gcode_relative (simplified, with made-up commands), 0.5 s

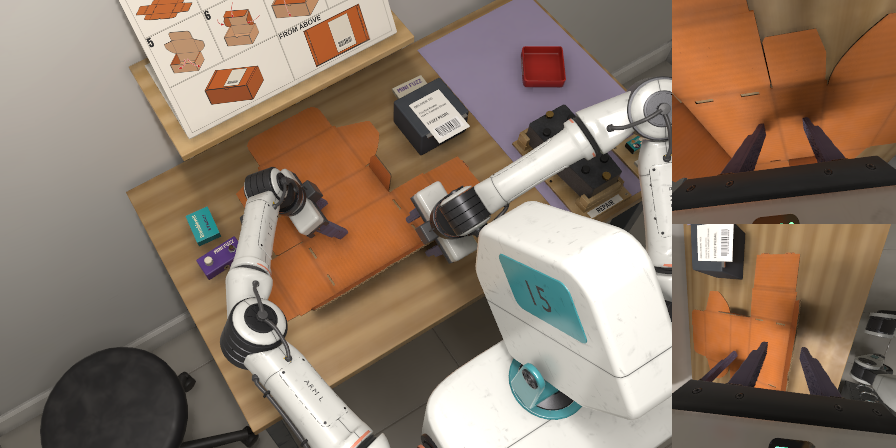R 436 -64 120, 37 0 -93, -93 -1 -37, 60. L 607 45 19, 1 -43 -90, 100 1 0, 69. Base. Camera -44 313 1341, 43 -18 -89, -51 -86 -7

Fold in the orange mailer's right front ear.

T1 G91 G1 X-64.1 Y-58.5 Z-32.3 A0.4 B0.8 C0.1 S60.3
T2 G91 G1 X0.0 Y0.0 Z0.0 A0.0 B0.0 C0.0 S69.6
